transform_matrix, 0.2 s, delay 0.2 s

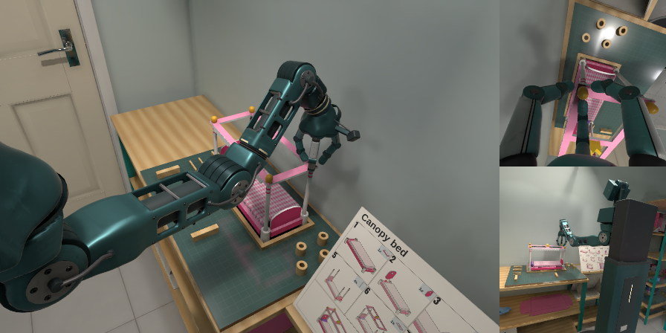R 675 138 254, 0 0 -100, -96 28 0, 32, tips 0 -24 152, 21 12 152, -21 12 152. Base. Camera 170 -379 790, 41 67 -62, 86 -51 2
matrix: -0.276 -0.961 -0.002 0.675 -0.961 0.276 0.003 0.138 -0.002 0.003 -1.000 0.254; gripper: 0.032; thumb: 0.000 -0.024 0.152; index: 0.021 0.012 0.152; middle: -0.021 0.012 0.152
base: 0.000 0.000 0.000

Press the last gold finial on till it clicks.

matrix: -0.276 -0.961 -0.002 0.675 -0.961 0.276 0.003 0.138 -0.003 0.003 -1.000 0.272; gripper: 0.036; thumb: 0.000 -0.026 0.153; index: 0.023 0.013 0.152; middle: -0.023 0.013 0.152
